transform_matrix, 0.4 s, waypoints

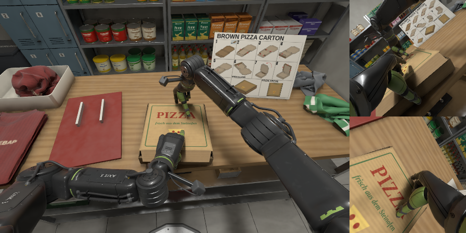R 595 -33 65, -31 -14 -94, 86 38 -34, 74, tips 15 -12 123, 14 111 121, 6 43 74, -10 40 66, -21 39 60. L 394 -14 75, 44 -13 -89, -86 23 -46, 79, tips 17 19 121, 15 -106 124, 6 -44 74, -10 -40 66, -22 -39 59. Base. Head 0 49. Camera 102 0 577, 66 0 -75, 0 -100 0
right matrix: -0.408 0.857 -0.313 0.595 0.913 0.382 -0.143 -0.033 -0.003 -0.344 -0.939 0.065; gripper: 0.074; thumb: 0.015 -0.012 0.123; index: 0.014 0.111 0.121; middle: 0.006 0.043 0.074; ring: -0.010 0.040 0.066; little: -0.021 0.039 0.060
left matrix: -0.266 -0.855 0.445 0.394 -0.964 0.234 -0.127 -0.014 0.005 -0.462 -0.887 0.075; gripper: 0.079; thumb: 0.017 0.019 0.121; index: 0.015 -0.106 0.124; middle: 0.006 -0.044 0.074; ring: -0.010 -0.040 0.066; little: -0.022 -0.039 0.059
base: 0.000 0.000 0.000
head: -0.002 0.850

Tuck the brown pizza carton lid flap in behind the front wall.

right matrix: -0.416 0.843 -0.341 0.595 0.909 0.386 -0.156 -0.031 0.000 -0.375 -0.927 0.067; gripper: 0.062; thumb: 0.015 -0.013 0.123; index: 0.017 0.100 0.126; ring: -0.010 0.040 0.065
left matrix: -0.265 -0.851 0.453 0.408 -0.964 0.233 -0.126 -0.014 0.002 -0.470 -0.883 0.091; gripper: 0.061; thumb: 0.013 0.004 0.125; index: 0.015 -0.106 0.123; ring: -0.010 -0.040 0.065
head: 0.001 0.848
